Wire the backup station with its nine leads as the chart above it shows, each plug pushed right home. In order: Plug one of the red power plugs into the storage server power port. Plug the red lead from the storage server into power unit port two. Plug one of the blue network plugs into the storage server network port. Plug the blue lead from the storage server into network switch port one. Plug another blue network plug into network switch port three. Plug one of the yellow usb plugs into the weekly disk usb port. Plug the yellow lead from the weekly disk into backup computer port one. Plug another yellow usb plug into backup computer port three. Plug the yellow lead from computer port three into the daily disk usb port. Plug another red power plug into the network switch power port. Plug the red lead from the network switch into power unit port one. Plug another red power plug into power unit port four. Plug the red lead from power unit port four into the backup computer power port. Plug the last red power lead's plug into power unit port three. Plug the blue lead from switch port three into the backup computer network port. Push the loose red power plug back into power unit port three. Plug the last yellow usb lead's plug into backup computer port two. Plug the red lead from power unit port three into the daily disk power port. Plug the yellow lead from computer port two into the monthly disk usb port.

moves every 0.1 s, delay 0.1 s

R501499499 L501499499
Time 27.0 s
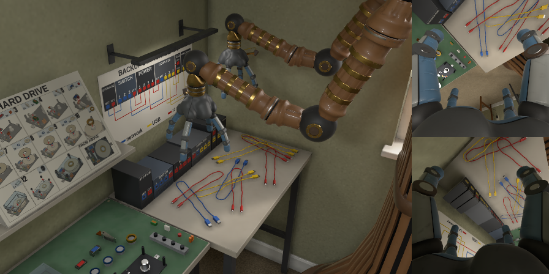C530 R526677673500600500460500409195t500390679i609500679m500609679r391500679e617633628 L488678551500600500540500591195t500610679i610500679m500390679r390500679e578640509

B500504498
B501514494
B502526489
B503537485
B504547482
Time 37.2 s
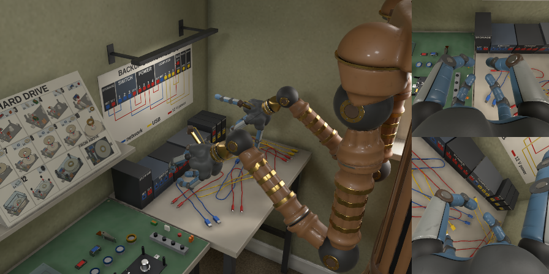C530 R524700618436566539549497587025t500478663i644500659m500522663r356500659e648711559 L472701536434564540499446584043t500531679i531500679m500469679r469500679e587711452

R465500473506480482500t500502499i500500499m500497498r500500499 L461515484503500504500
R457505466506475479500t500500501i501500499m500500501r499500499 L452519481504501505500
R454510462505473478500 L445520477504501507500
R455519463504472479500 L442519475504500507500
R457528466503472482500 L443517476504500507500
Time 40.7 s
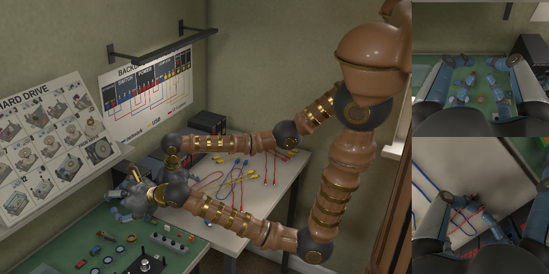C530 R463756567498599511423492563015t500484658i646500657m499519662r354500657e569679563 L421715517424545547511437577042t500531679i531500679m500469679r469500679e572710459

hold
Rt500499505m500495500
Rt500498506m500495500
R503509500t500498506
Rt500495507m500499500
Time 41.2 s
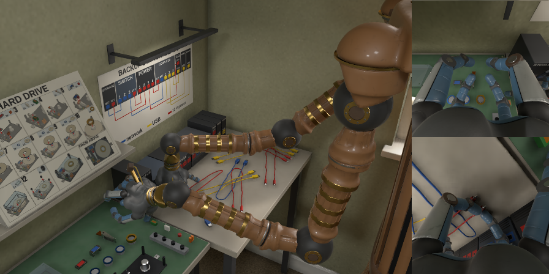C530 R463756567498600509423493563002t500491656i646500657m500513663r354500657e568678564 L420716517424545547511437577042t500531679i531500679m500469679r469500679e572710459

Rt500495505i498500502m500496497r502500502
Ri493500506m500495495r507500506
Rt500496504m500494496
R504509500502500500500i493501506r508500506
Ri492501506m500495497r508500506
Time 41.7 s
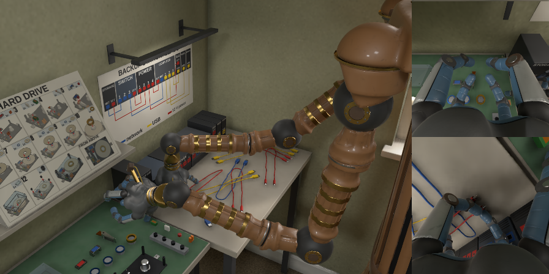C530 R463756567498600509423492563000t500492656i645500658m500511661r361500663e568678564 L420716517424545547511437577042t500531679i531500679m500469679r469500679e572710459

Rt500497504m500495497r508500506
Rm500494496r508500505
Rt500498504m500494496r508500505
Rr508500505
Rr508500505
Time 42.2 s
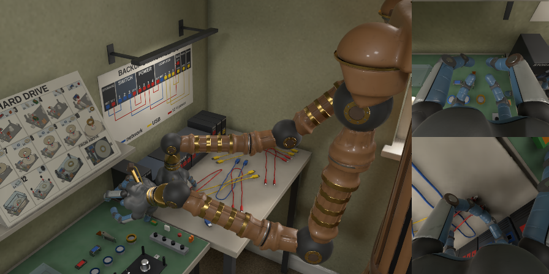C530 R463756567497600509422492563000t500493656i644500658m500510661r372500671e569679564 L420716517424545547511437577042t500531679i531500679m500469679r469500679e572710459

R504507501t500497504r509500505
R504504501m500495497
R505497501r507500503
R505489502t500497504m500496497r506500503
R505479503i492500506m500498499r503500501 L502498500
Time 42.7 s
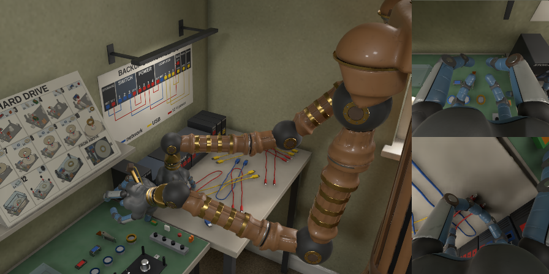C530 R463755567498599510423492563000t500490659i640500662m500507660r381500675e570680564 L420716517424545547511437577042t500531679i531500679m500469679r469500679e572711459

R505472503t500498504i506500496m500505503r478500486
R510470502499500498500t500502503i508500494m500498503r472500482
R517469501498501497500
R524470500497504496500t500505500
R531471499497509495500t500503498m500497497r497500498
